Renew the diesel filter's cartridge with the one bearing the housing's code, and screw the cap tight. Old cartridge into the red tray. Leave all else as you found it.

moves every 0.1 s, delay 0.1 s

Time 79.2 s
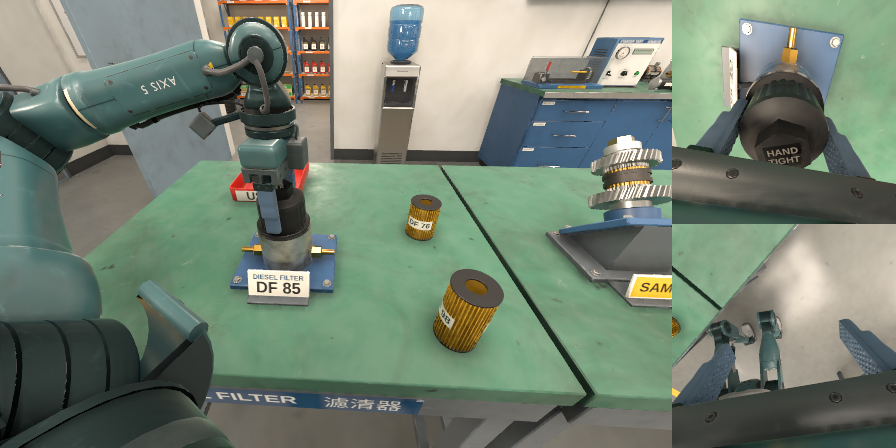C536 R605523260501600501583500445110e600487187 L474558338500600500524500597073e403523323 E534536

L500500500500555499500e499500499
L500500500500554499500
L500500500500554499500
L500500500500554499500
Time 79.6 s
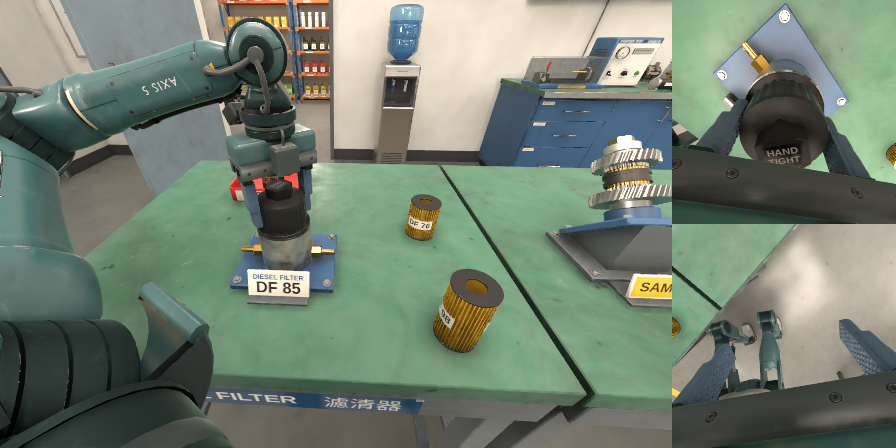C536 R605523260501600501583500445110e600487187 L474558338499600500587501550073e403524324 E534536

L500500500500555499500
L500500500500555499500
L500500500499554499500e498500499
L500500500499554499500
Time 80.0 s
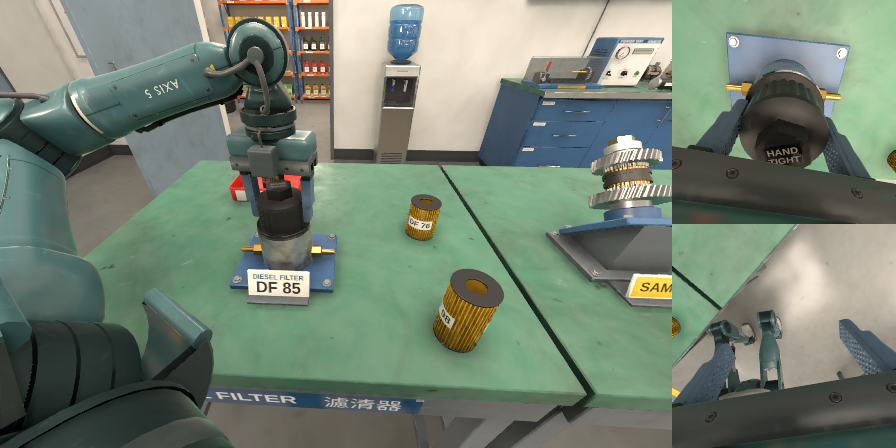C536 R605523260501600501583500445110e600487187 L474558338499600500593501463073e404525324 E534536

L500500500499555499500
L500500500499553499500
L500500500499536499500
L500500500499515499500
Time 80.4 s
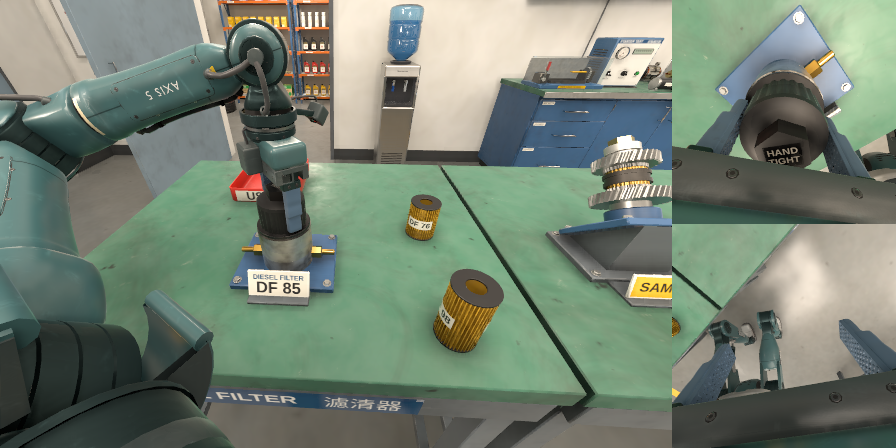C536 R605523260501600501583500445110e600487187 L474558338499600501548501412073e404526325 E534536

hold
hold
L500500500499500499510
L500500500499500499508
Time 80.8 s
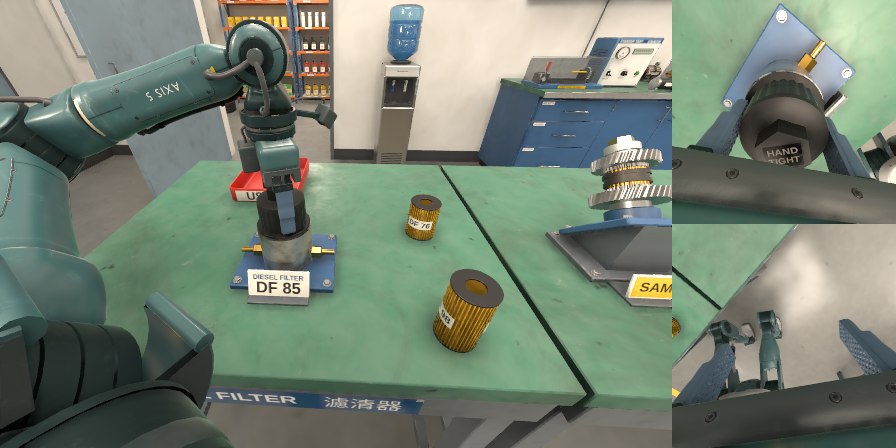C536 R605523260501600501583500445110e600487187 L474558338499600501535501407073e404527325 E534536

hold
hold
L500500500500499500500
L500500500500483500500
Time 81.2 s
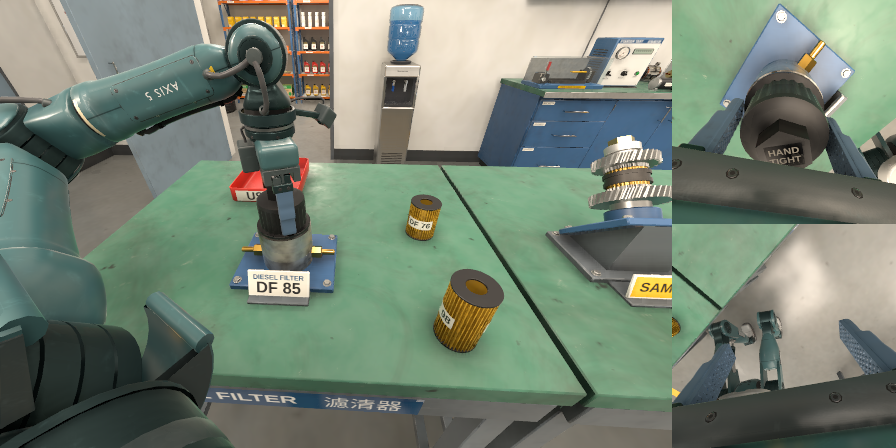C536 R605523260501600501583500445110e600487187 L474558338500600500535500406081e404527325 E534536

L500500499500462500500e499496498
L500500499499450500500
L500499500499447500500
L500500500500447500500
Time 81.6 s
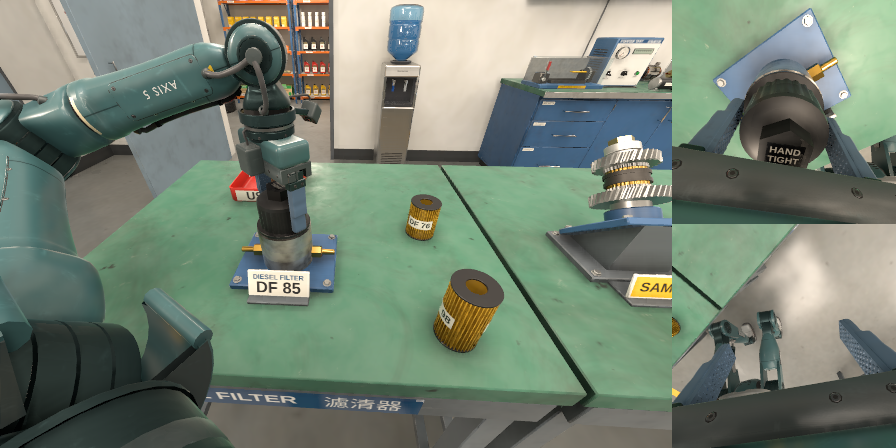C536 R605523260501600501583500445110e600487187 L474558338500600500573500432081e403526324 E534536

L500500500500448501500
L500500500499448500500e499496498
L500500500499447500500
L500500500500447500500
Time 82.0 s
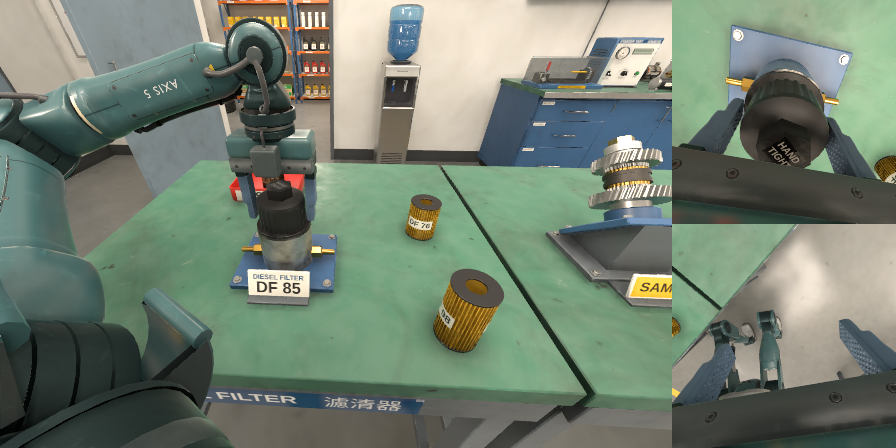C536 R605523260501600501583500445110e600487187 L474558338500600500600500503081e403525324 E534536

L500500500500447500500
L500500500500447500500
L500500500500447500500e500495498
L500500500500447501500
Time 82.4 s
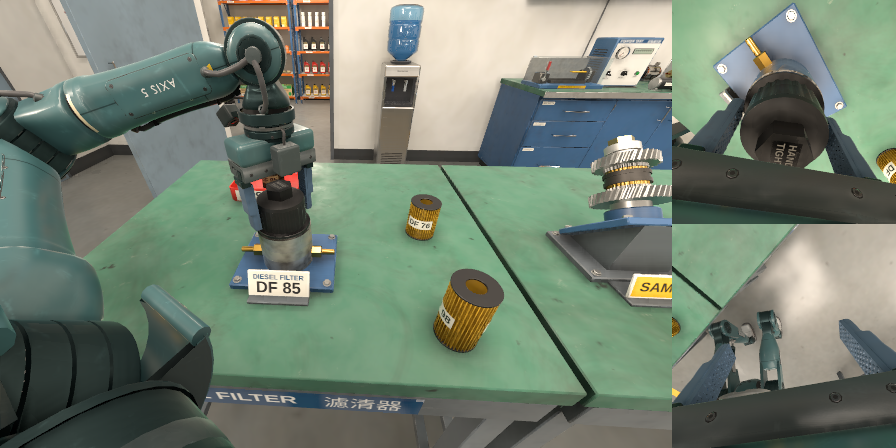C536 R605523260501600501583500445110e600487187 L474558338500600500569500573081e403525324 E534536

L500500500500448500500
L500500500500448500500
L500500500500447500500
L500500500499447500500e499496498
